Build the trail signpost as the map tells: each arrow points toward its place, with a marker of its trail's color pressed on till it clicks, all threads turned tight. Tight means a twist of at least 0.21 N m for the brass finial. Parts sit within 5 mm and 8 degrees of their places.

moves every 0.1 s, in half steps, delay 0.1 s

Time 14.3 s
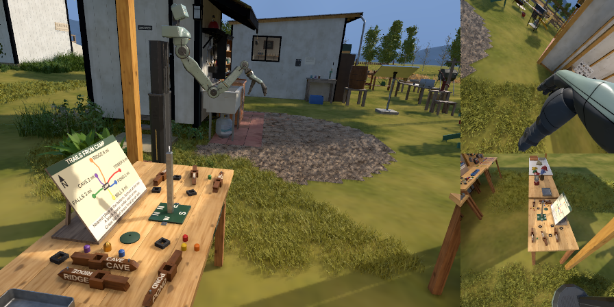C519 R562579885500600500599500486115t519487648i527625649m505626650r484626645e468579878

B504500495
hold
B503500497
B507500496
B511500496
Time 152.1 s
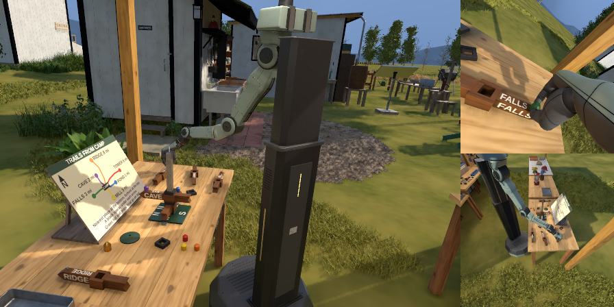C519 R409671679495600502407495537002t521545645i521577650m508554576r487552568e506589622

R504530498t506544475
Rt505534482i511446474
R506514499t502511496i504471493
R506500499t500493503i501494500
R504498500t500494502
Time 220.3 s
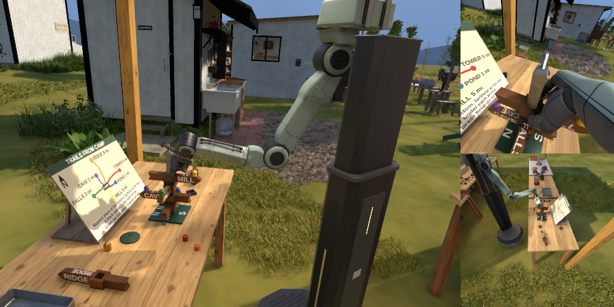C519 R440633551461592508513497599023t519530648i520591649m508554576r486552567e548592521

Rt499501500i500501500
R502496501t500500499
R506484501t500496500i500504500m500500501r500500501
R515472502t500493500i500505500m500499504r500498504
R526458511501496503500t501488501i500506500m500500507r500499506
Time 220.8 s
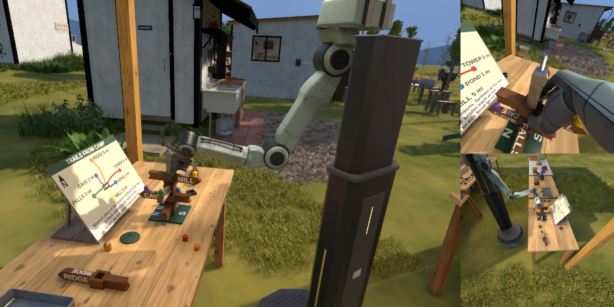C519 R440631551460592508513497599027t518529647i519596649m508554576r486552567e548593521

R534452526501490503500t501491501i500502500m500500507r500499506
R538464552501480506500i500500501m500500507r500499507
R540488579500474507500i500498501m500499506
R538518587500472507500i500497500m500499505r500498505
R535542580500476507500i500497500
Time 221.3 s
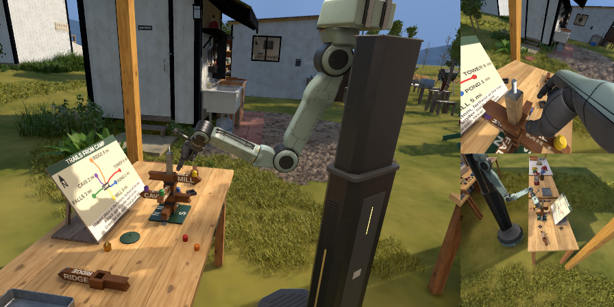C519 R449622562456590502499497600040t519518648i519600650m508553587r487550577e561598526

R531562571500480507500i500497500
R526572564500482507500i500497500
R526578561500482507500i500497500
R526578564500480507500
R526576564499478506500
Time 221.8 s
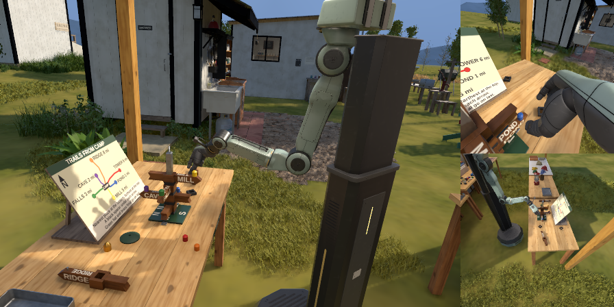C519 R457638581452587492478497597037t519517648i519595650m508552589r487548579e576601530

R526576564497478508500
R522568559497480508500
R519558552499480506500
R518546544499482506500
R516538536499486506500
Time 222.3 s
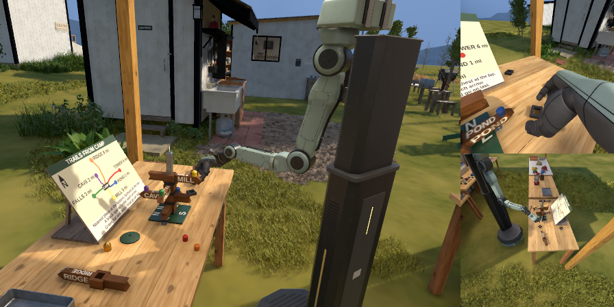C519 R463655596449584480460497591037t519517648i519594650m508552589r487548580e578601534

R509528527500492504500
R506520518499494502500
R504508509
hold
hold
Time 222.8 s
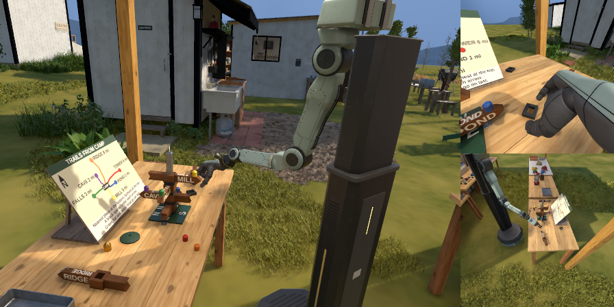C519 R466663603448581474450496587037t519517648i519594650m508552589r487548580e576600539

hold
hold
R488516504
R475530510
R465540514
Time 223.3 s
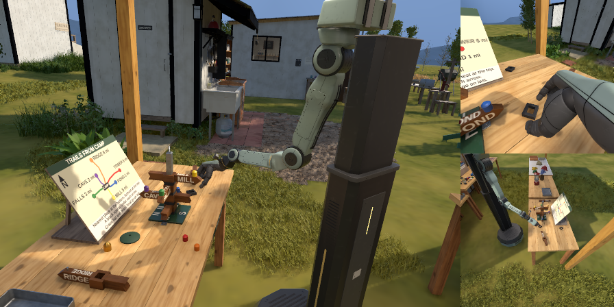C519 R464666604449582474450496587037t519517648i519594650m508552589r487548580e575600539

R462546516501500498500t500501500i500498500
R471548513t500504500i500495500
R483542508i500495500
R493534503t500504500i500495500
R500522500t500504500i500495500
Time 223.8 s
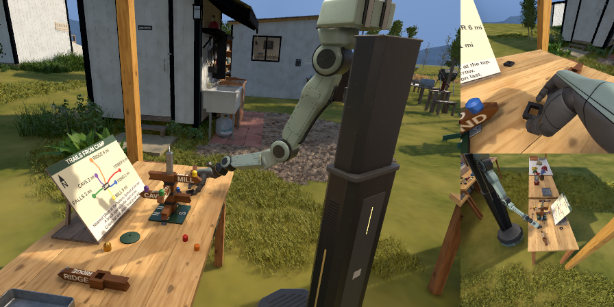C519 R456678607449582474450497586031t519521648i519590650m508552589r487548580e563595549

Ri500495500
R501506498t499504500i500495500
Rt499504500i501495500
R500504500i501494500
Rt499501500i500498500
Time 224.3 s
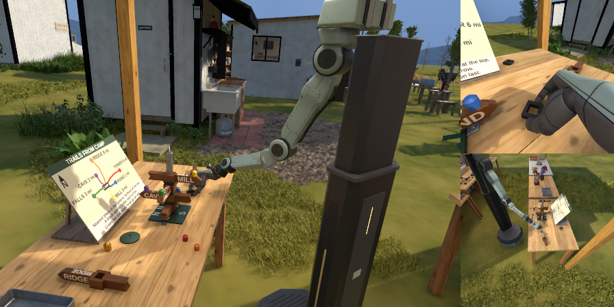C519 R457680607449582474450497587026t521523649i520584650m508552589r487548580e561594550

Rt499505499i500496499m500500499r500500499
Rt499510499i501492498m500500496r500500496
Rt499512498i501491497
R499502497t499511498i501492498m500500496r500500496
R498488496t499512498i501491498m500500496r500500497
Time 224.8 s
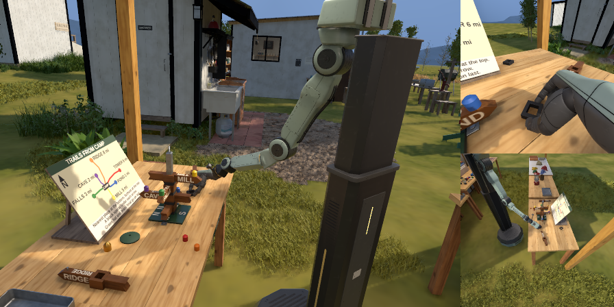C519 R457680607449582474450497587025t521523649i520581649m508552586r487548576e561594550

R500470493m500500496r500500497
R500450486502504501500m500500496r500501497
R500436474500508500500t501509499i501491499m500500496r500501497
R501430465500512500500t501508499i501492499m500500496r500501497
R500430458500516500500t501509499i501491498m500500497r500501497
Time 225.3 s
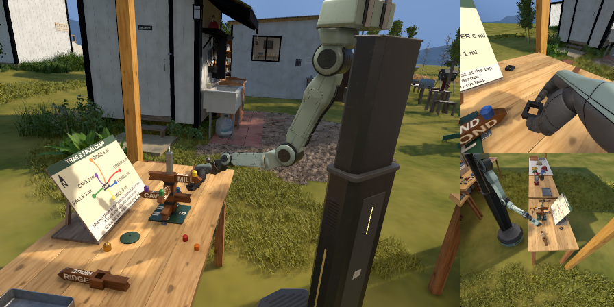C519 R456667603448582476454496589024t520524648i520582650m508553579r487549571e568598543

R499426452499516502500t501510499i501490498m500501497
R499420448499516502500t501511499r500501498
R503416446500518500500m500501499r500502498
R502414447500518500500
R499414448500516500500
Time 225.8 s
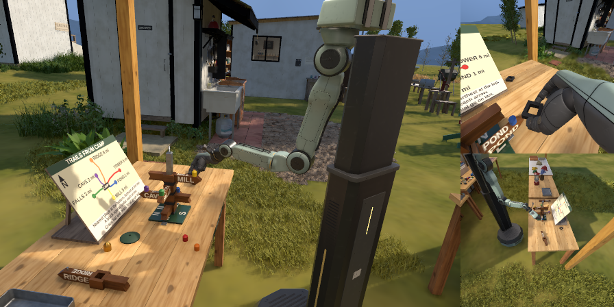C519 R457645590445582486470496595025t520524649i520582650m508554576r486551567e577601532

R501414449498514499500
R501414449498512499500
R501414449500512500500
R498414450500514500500
R497414448498514499500
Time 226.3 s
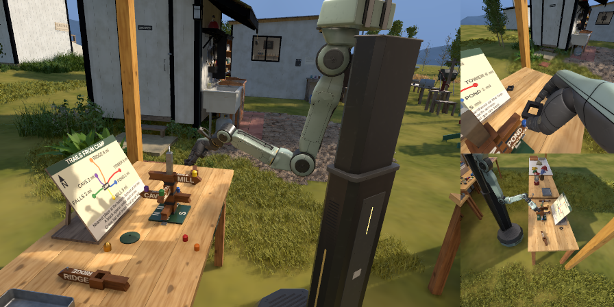C519 R458621576443582495484495599025t520524649i520583650m508554576r486552567e579602528

R492416445498516499500
R485420441498518499500
R478428441498518499500
R474438446498516499500
R473452453499516497500
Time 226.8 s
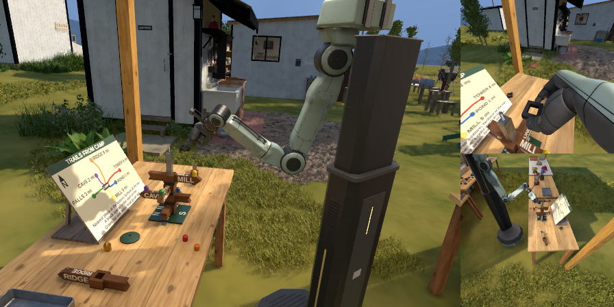C519 R454599561442581505502496600025t520524649i520583650m508554576r486552567e567599526

R474464458499514497500
R480476468498510499500t502510498
R485484479500506500500
R490490489500504500500t502507499i501492499
Rt501504499i501495499m500500501r500499502
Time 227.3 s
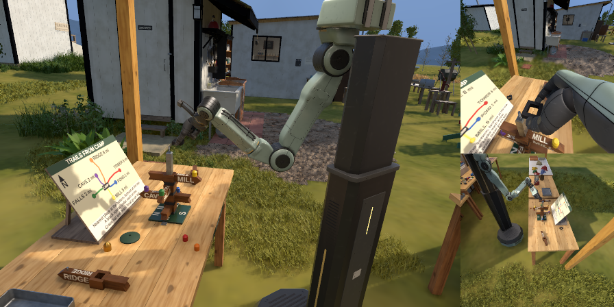C519 R449591553443582511513496599025t521524649i520583650m508554576r486552567e553595521

Rm500500503r500499503
Rr500499503
Rm500499503r500499502
hold
hold
R483502501498498499500
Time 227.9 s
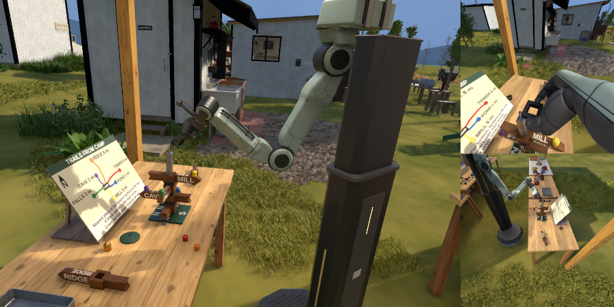C519 R449591553444582511513496599025t521523648i520582650m508553580r487550571e552595521

R465506504496498495500
R456516506496498495500
R457524504495496497500t500506500i500495499r500500501
R474532500
R493536500t500507499i500494499
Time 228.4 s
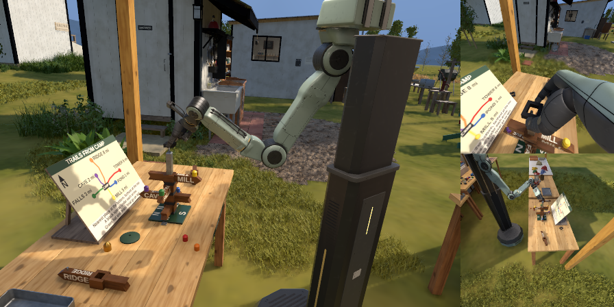C519 R439595553446584507511499599025t521523649i520582650m508553580r487550571e546592522

R503536499t500506499i501495499m500501499r500500499
R503528499500500500500m500501500
R500522500t500505499r499500500
R499516502i500495499m500500501r500500501
R500510500
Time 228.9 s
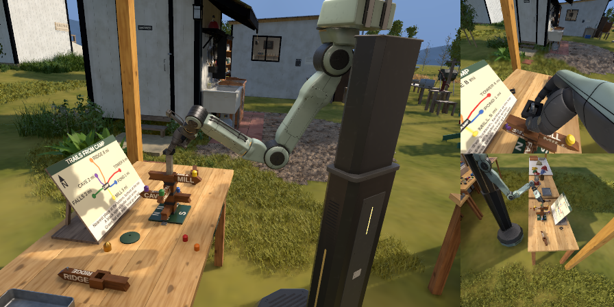C519 R439603553446584507511499599025t521524649i520583650m508553580r486550571e548593522

hold
hold
hold
R500514500
R500530500
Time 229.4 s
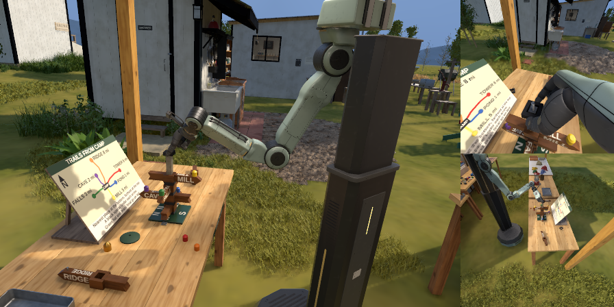C519 R439604553446584507511499599025t521524649i520583650m508553580r487550572e549593522

R500548500
R500558500
R502562501
R503560499t500506500i501493499
R501550498t500505500i501494499
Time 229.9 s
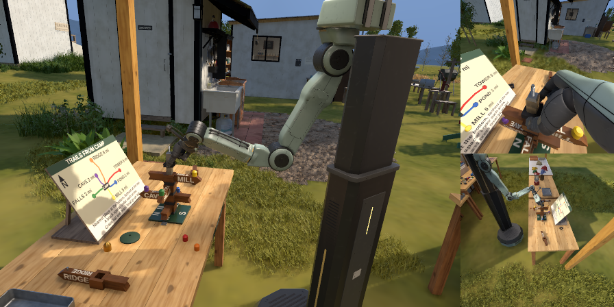C519 R439620554446584507511499599025t521524649i520583650m508553580r487550572e553595522

R500538500t500506499
R500524500t500505499
R500514500
hold
R503502499
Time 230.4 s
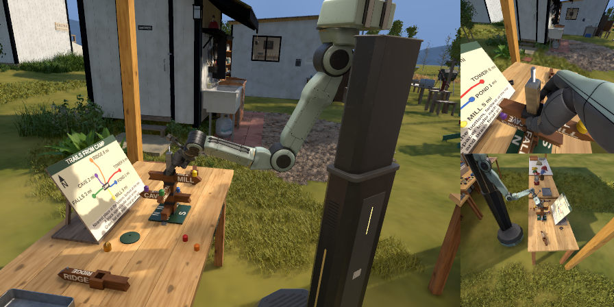C519 R439627553446584507511499599025t521524649i520583650m508553580r487550572e555596522

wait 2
R500500500i500495499
Rt500502500i500498500
R500498500t500499500i500501500
R501496498
R509486496500498500500t500499500i500501500
R520474491501494498500t500499500i500501500
